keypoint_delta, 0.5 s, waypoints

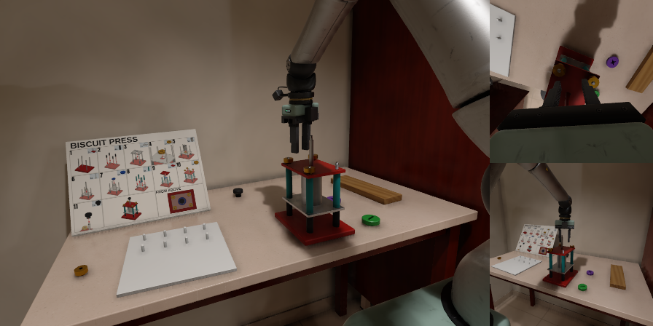R 147 162 791, -2 100 2, 72 0 69, 40. Base. Camera 387, -1 24 97, 100 6 0

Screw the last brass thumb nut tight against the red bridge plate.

R338526417489498498455497523 B500500500
